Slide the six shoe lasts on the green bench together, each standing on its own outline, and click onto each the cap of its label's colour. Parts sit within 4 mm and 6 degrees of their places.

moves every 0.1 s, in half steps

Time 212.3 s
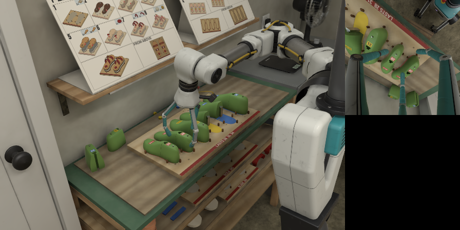C531 R501666489491599514440506420093t500447700i546526700m455527700e586595527

R416476454517520514500
R390490457514516514500
R375498462513514512500
R368502462512512511500e380502455
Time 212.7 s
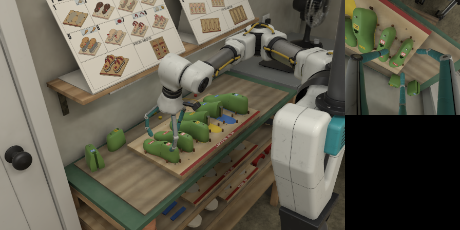C531 R483665483486596523432508427094t500446700i546526700m454527700e569595522

R367502464512512511500e382500448
R365502465510512512500
R367502464512512514500
R365502465512512514500
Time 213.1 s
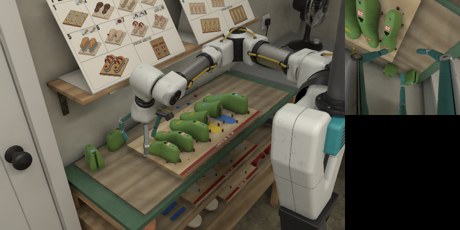C531 R462665478482594530427508432094t500446700i546526700m454527700e549595513

R365502465512512514500
R366504467513512515500
R368508471513514518500e413510419
R371514481517516523500e419514417
